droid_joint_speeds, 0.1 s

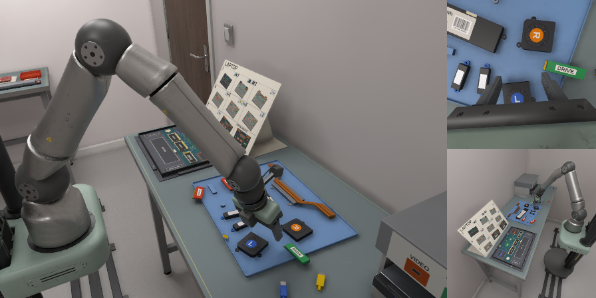R joints 35 32 1 111 35 29 -83, 513 -240 48, 34 12 -93, 33 -94 0, 70. Torso joints 516. Base. Camera 166 -793 648, 35 80 -49, 90 -43 -5

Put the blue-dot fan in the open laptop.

[0.11, -0.08, 0.05, 0.15, 0.04, -0.05, -0.12, 0.36, 0.000, 0.000, 0.000, 0.00]
